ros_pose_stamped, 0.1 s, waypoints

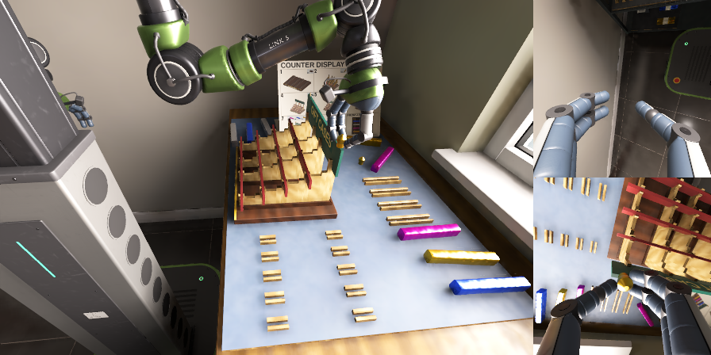R -7 -596 250, 11 4 -99, 93 34 12, 15, tips 0 -15 143, 12 19 146, -12 16 147. L 303 141 136, 42 -11 -90, -91 -2 -42, 36, tips 0 27 146, 12 -26 147, -12 -26 147. Base. Camera -455 -383 523, 77 -7 -64, -9 -100 1
right_pose: {position: {x: -0.0074, y: -0.5963, z: 0.2501}, orientation: {x: 0.573, y: 0.818, z: 0.047, w: 0.036}}
right_gripper: {position: 0.0155}
right_thumb: {thumb_x: 0.0000, thumb_y: -0.0154, thumb_z: 0.1427}
right_index: {index_x: 0.0115, index_y: 0.0187, index_z: 0.1465}
right_middle: {middle_x: -0.0115, middle_y: 0.0156, middle_z: 0.1465}
left_pose: {position: {x: 0.3027, y: 0.1408, z: 0.1357}, orientation: {x: -0.689, y: 0.689, z: -0.192, w: 0.113}}
left_gripper: {position: 0.0355}
left_thumb: {thumb_x: 0.0000, thumb_y: 0.0271, thumb_z: 0.1459}
left_index: {index_x: 0.0115, index_y: -0.0256, index_z: 0.1467}
left_middle: {middle_x: -0.0115, middle_y: -0.0256, middle_z: 0.1467}
base: {forward: 0.0000, left: 0.0000, turn_left: 0.000}

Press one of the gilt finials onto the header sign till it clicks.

right_pose: {position: {x: -0.0073, y: -0.5961, z: 0.2499}, orientation: {x: 0.576, y: 0.815, z: 0.046, w: 0.036}}
right_gripper: {position: 0.0278}
right_thumb: {thumb_x: 0.0000, thumb_y: -0.0215, thumb_z: 0.1447}
right_index: {index_x: 0.0115, index_y: 0.0220, index_z: 0.1464}
right_middle: {middle_x: -0.0115, middle_y: 0.0227, middle_z: 0.1465}
left_pose: {position: {x: 0.3026, y: 0.1415, z: 0.1355}, orientation: {x: -0.687, y: 0.693, z: -0.187, w: 0.112}}
left_gripper: {position: 0.0360}
left_thumb: {thumb_x: 0.0000, thumb_y: 0.0273, thumb_z: 0.1460}
left_index: {index_x: 0.0115, index_y: -0.0259, index_z: 0.1468}
left_middle: {middle_x: -0.0115, middle_y: -0.0259, middle_z: 0.1468}
base: {forward: -0.0002, left: 0.0002, turn_left: 0.000}
